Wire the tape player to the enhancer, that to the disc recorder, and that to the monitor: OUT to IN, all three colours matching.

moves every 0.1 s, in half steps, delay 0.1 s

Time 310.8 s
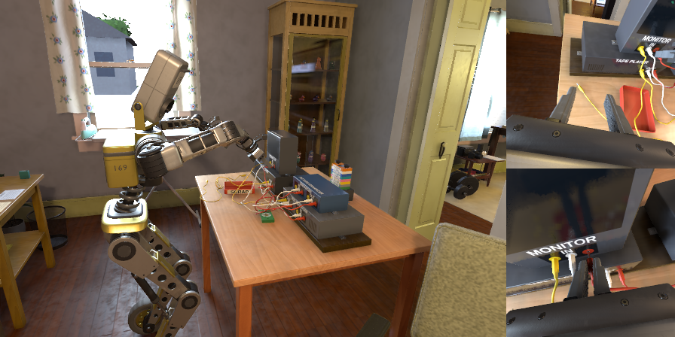C518 R524615620566572519528500404010e475557540 L467601670576564505507500400047e353576672

R513500505
R513500505
R512500503
R514500503
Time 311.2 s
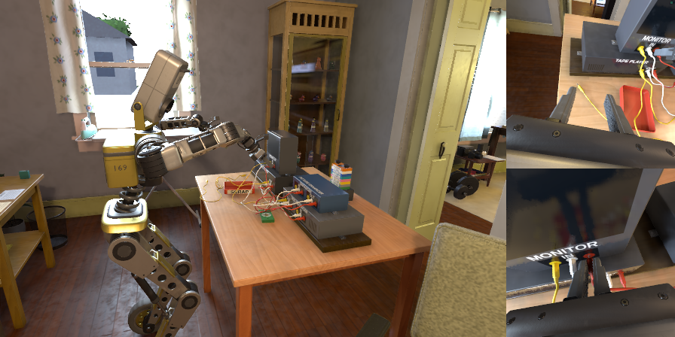C518 R526614620566573519528500404010e475558541 L466601670576564505507500400047e353576672

R517500504
R519502504
R519502504
R521500506
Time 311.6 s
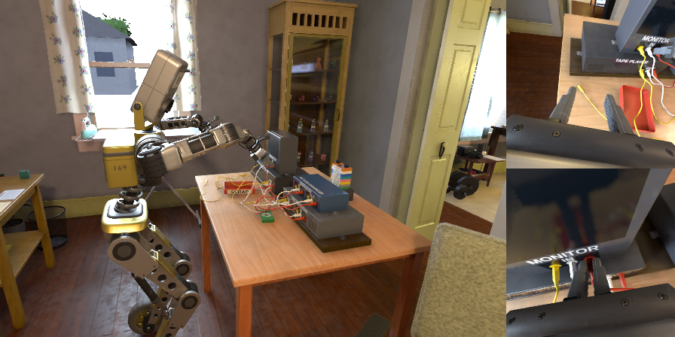C518 R527614621566573519528500404010e475559542 L466601669577564505507500400047e353576672

hold
hold
R517500504
R514500503
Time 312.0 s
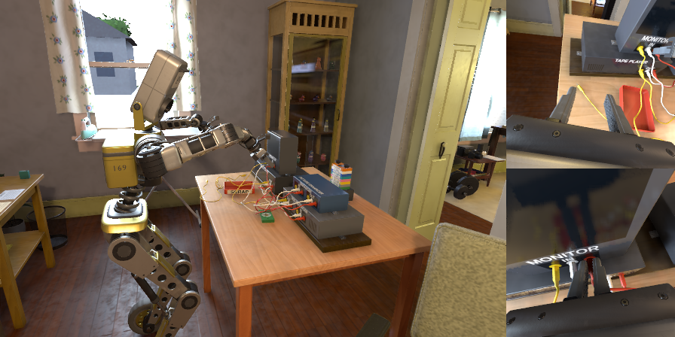C518 R527614621565574518527500404010e475559542 L466601669577564505507500400047e353576672

R510500501
R506500501
R502500500
R500500500
